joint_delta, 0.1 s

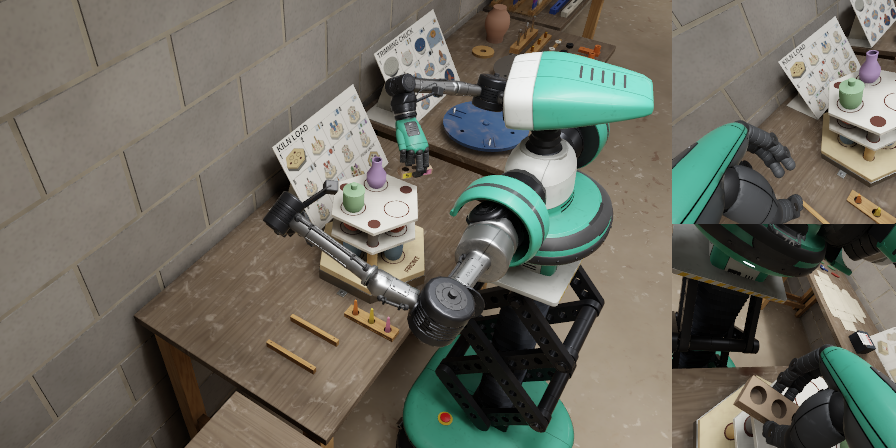R joints 80 31 -64 103 117 -98 -67, 352 -26 293, 0 0 -100, -79 61 0, 27, tips 17 24 125, 24 66 126, 6 66 126, -10 43 56, -22 42 51. L joints 64 102 -43 98 131 -81 -21, 379 418 385, -18 -29 -94, -87 50 2, 25, tips 15 -27 125, 24 -67 125, 7 -67 125, -10 -40 66, -21 -40 59. Torso joints 275. Base. Camera -228 1168 1322, 42 -60 -68, -82 -57 -1

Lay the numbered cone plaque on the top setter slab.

R554388469410533429401485t502516496i499492497m500493497r500499500l500500500 L501500502499501498501499t500500500i500499500m500499500r500500500l500500499 T499 B500500500
